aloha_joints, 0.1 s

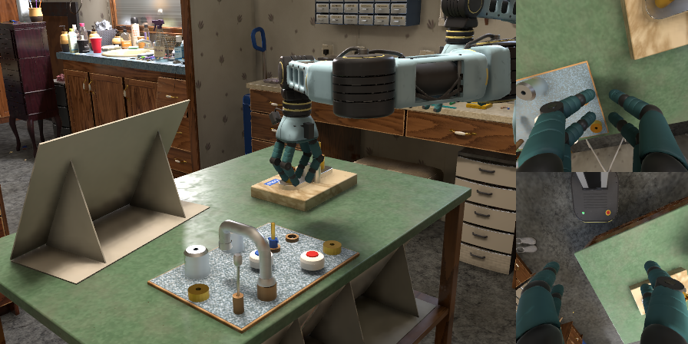R joints 101 7 -82 101 103 -97 5, 343 61 1085, 0 0 -100, 0 100 0, 112, tips 19 -66 131, 19 66 131, -19 66 131, -19 -66 131. L joints 80 97 -84 112 -91 86 -67, 369 463 965, 0 1 -100, 14 -99 -1, 18, tips 19 17 131, 19 -17 131, -19 -17 131, -19 17 131. Torso joints 716. Base. Camera -618 1008 1356, 86 -40 -32, -43 -90 -3
[1.402, 1.689, -1.467, 1.956, -1.588, 1.505, -1.165, 0.16, 0.019, 0.017, 0.131, 0.019, -0.017, 0.131, -0.019, -0.017, 0.131, -0.019, 0.017, 0.131, 1.771, 0.129, -1.431, 1.758, 1.799, -1.692, 0.086, 1.00, 0.019, -0.066, 0.131, 0.019, 0.066, 0.131, -0.019, 0.066, 0.131, -0.019, -0.066, 0.131, 0.716, 0.000, 0.000, 0.000]

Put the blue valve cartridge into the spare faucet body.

[1.419, 1.902, -1.537, 1.967, -1.578, 1.455, -1.359, 0.16, 0.019, 0.017, 0.131, 0.019, -0.017, 0.131, -0.019, -0.017, 0.131, -0.019, 0.017, 0.132, 1.771, 0.129, -1.431, 1.758, 1.798, -1.693, 0.086, 1.00, 0.019, -0.066, 0.131, 0.019, 0.066, 0.131, -0.019, 0.066, 0.131, -0.019, -0.066, 0.131, 0.716, 0.000, 0.000, 0.000]
